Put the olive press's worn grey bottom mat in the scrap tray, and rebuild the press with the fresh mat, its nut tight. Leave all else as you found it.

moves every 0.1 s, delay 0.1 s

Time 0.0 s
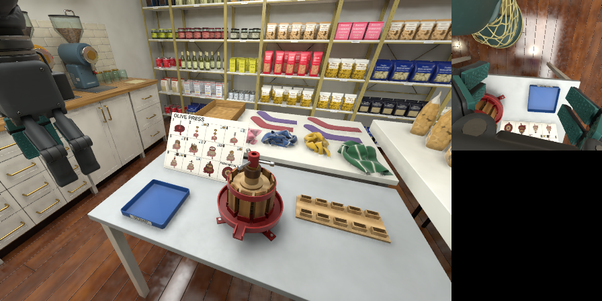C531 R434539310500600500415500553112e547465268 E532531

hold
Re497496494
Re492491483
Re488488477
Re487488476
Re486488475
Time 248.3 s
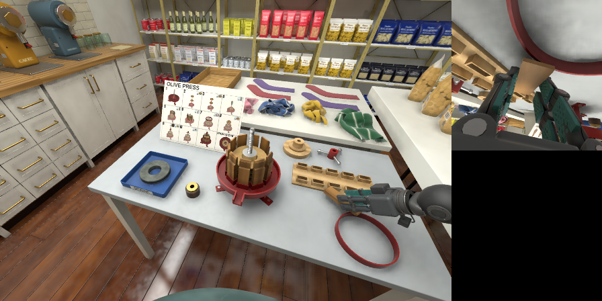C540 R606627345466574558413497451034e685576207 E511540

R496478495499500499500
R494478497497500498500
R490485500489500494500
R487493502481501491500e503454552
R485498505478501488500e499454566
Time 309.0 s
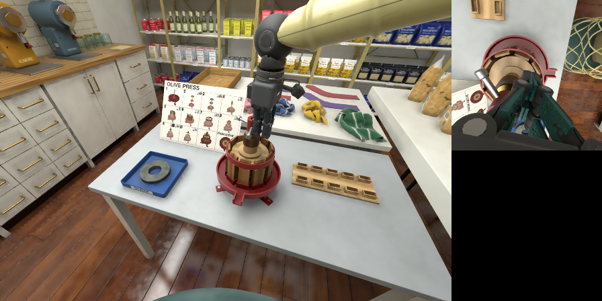C540 R521570362501600500449500414000e613478292 E511540

R461500517e467499524
R469501529e470505527
R484502538e479511525
R497501541e488513522
R515501538e502513515
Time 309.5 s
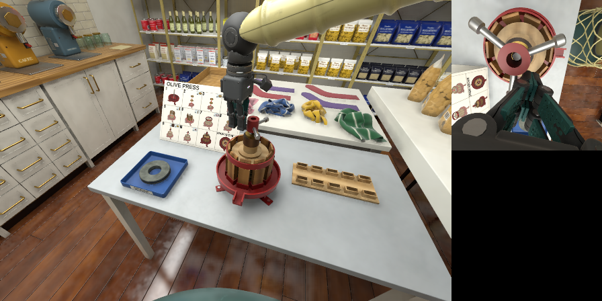C540 R509570377501600499449499414000e599481304 E511540

R529501531e513512507
R539501518e523509496
R542501502e530505487
R538500485e533500478
R532500472e531496473
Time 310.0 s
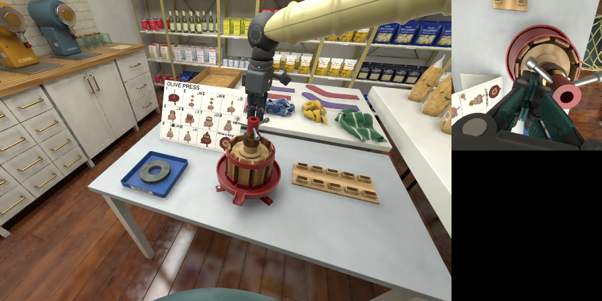C540 R528571383500600499449499414000e611485301 E511540

R517499462e524493472
R504499458e515491475
R486499461e502489484
R472500468e489488494
R462500481e477489506
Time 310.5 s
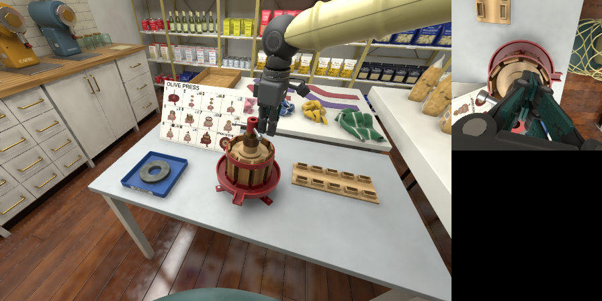C540 R527571363500600500449500414000e616480290 E511540

R458500496e469492515
R461500513e467498522
R467501526e469504526
R480501537e476509526
R493502541e486512523
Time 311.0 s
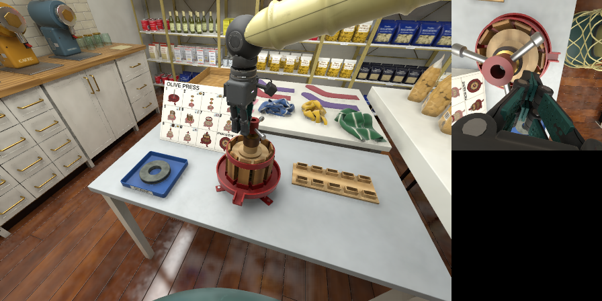C540 R509571369501600499449500414000e602478299 E511540

R511502539e499514517
R526501534e510513509
R537501521e521510499
R541500506e528505489
R539500489e531500480
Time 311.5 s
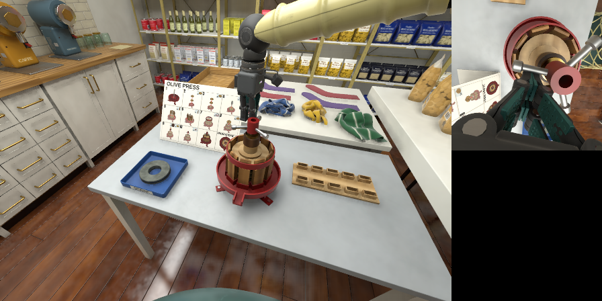C540 R520572385500600499449499414000e603485306 E511540

R533500475e531497475
R521499465e526494473
R508499459e518491474
R491500460e505489481
R476500465e492488491
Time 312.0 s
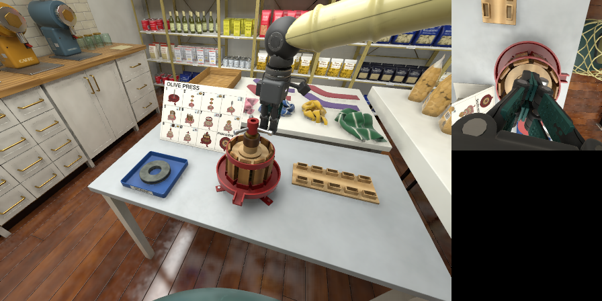C540 R531572368500600500449500414000e618482291 E511540

R464499478e480489502
R458500491e471491513
R459501508e467496521
R464501523e468502525
R476501534e474509526
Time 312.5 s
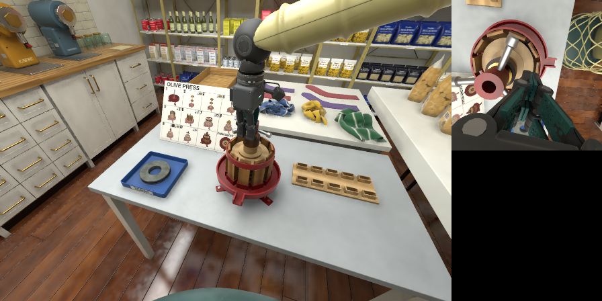C540 R513572364501600500449500414000e607478296 E511540

R489501540e484512524
R507501540e496513519
R522501536e507513511
R535501525e518511501
R541501511e527507492
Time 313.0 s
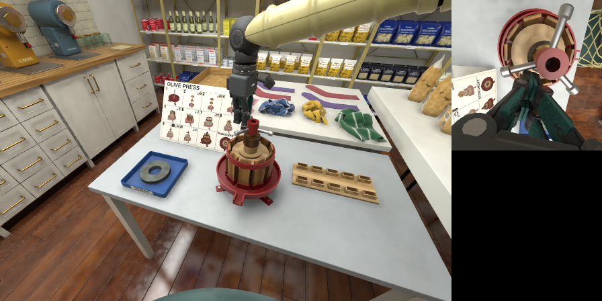C540 R517572385500600499449499414000e603485306 E511540

R540500493e531502483
R536500479e532498476
R525500467e528494472
R511499460e520491473
R495499460e508490480
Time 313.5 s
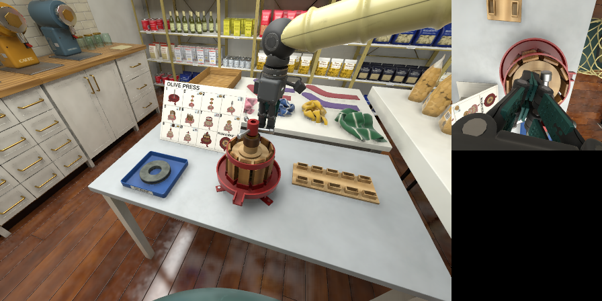C540 R533573373500600500449500414000e618484294 E511540

R480500464e496489488
R466500473e482488499
R460499486e473490509
R462500500e472494515
R469501509e475499517
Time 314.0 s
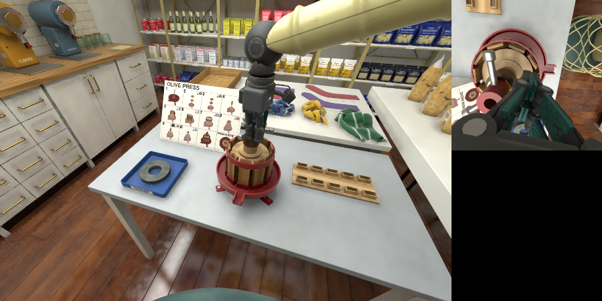C540 R517573362501600500449500414000e609478295 E511540

R479501512e482501515
R487501511e488502511
R493500507e495502506
hold
hold
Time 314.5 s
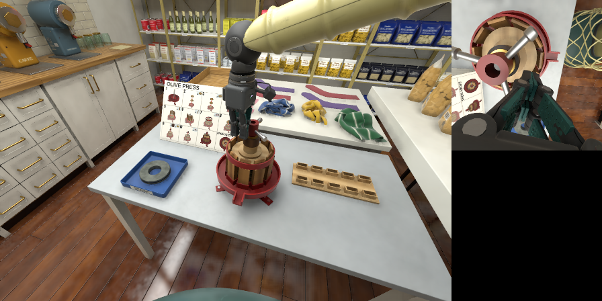C540 R510573366500600499449500414000e602479299 E511540

hold
R499500501
R498500503
R497500505
R497500505
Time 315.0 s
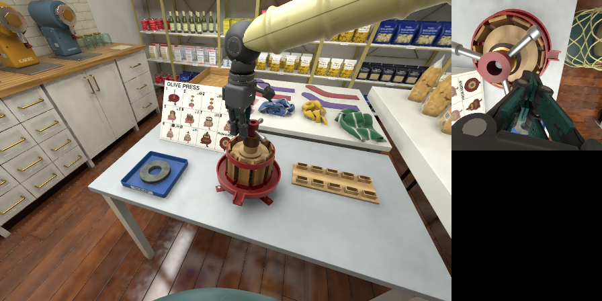C540 R509573367500600499449500414000e602479300 E511540

R497500505
R497500506
R498500506
R498500506
R498500506
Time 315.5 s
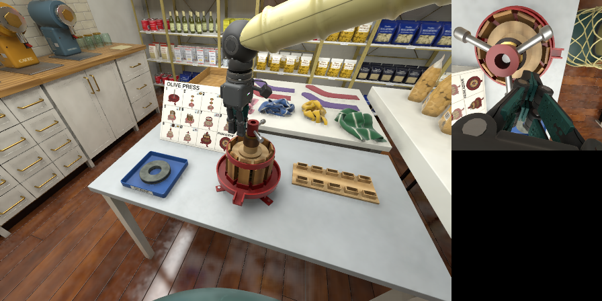C540 R508573370500600499449499414000e600479302 E511540

R499500506
R499500506
R499500507
R499500507
R500500507
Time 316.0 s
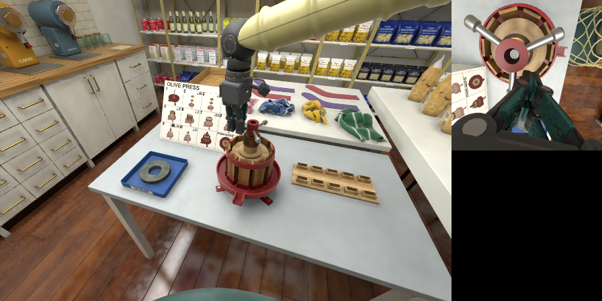C540 R507573373500600499449499414000e599480304 E511540

R501500507
R501500507
R501500507
R501500508
R501500509
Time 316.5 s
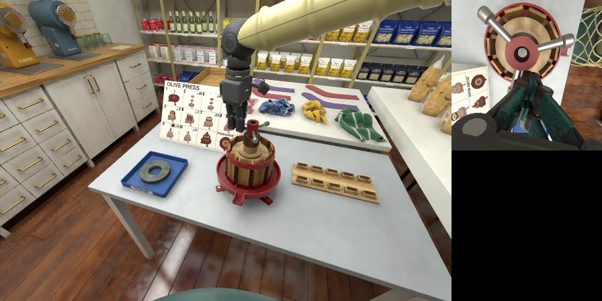C540 R508573376500600499449499414000e598481305 E511540

R500501501500500500500
R499500501501500500500
hold
hold
hold
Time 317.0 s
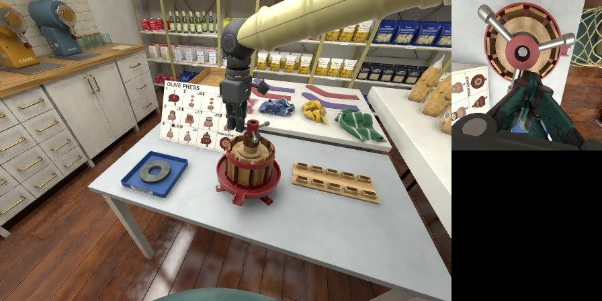C540 R507573375500600499450499414000e598481305 E511540

hold
R500500501
R500499497501501500500
R499496493
R499484493
R501472495500500500518
R509469490e512492484
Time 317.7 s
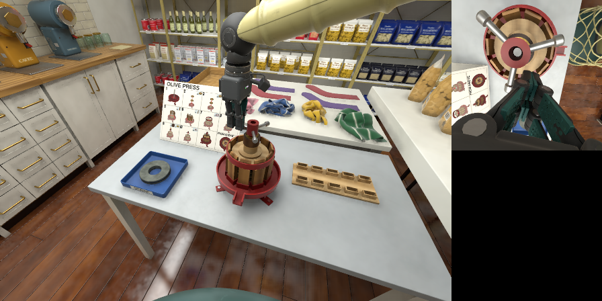C540 R507569373500600500449500414000e598479302 E511540

R517472483500500500540e520493478
R523476476500500500532e524493473
R527480472500499500533e528494470
R528482471e529495469
R528483471499500499540e528497469
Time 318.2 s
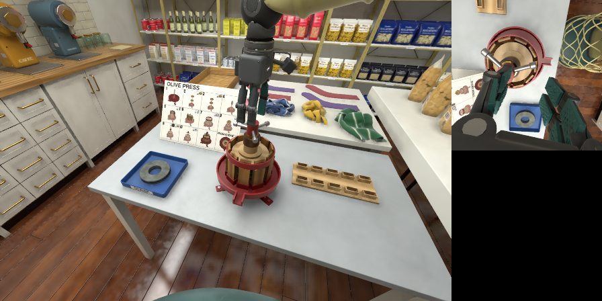C540 R520554360500600501450500414071e612474285 E511540

R529482471e528499468
R527483472499500500530e527500469
R523485475e523501473
R518489481e517502479
R510494490e509501489
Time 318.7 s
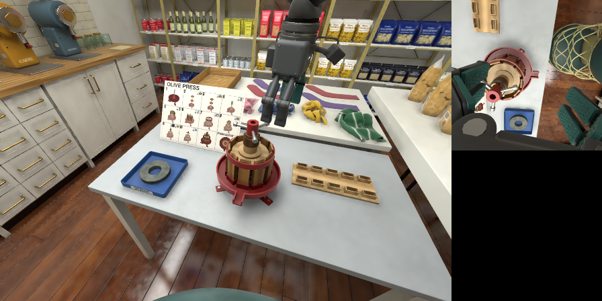C540 R534545346500600500449500414112e626474269 E511540

Re502500498
hold
hold
hold
hold
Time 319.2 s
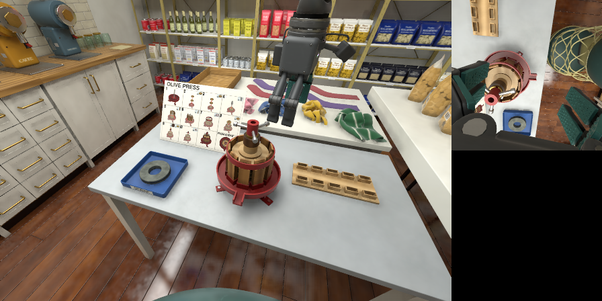C540 R535545345500600500449500414112e627474269 E511540

hold
hold
hold
hold
hold
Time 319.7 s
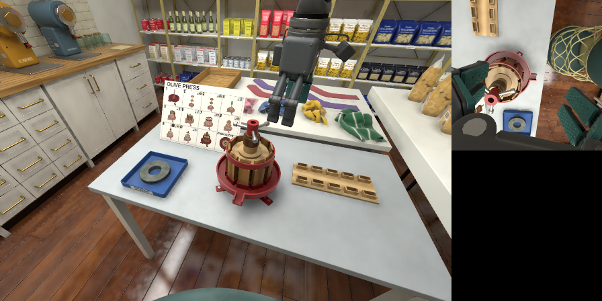C540 R535545345500600500449500414112e627474269 E511540

done
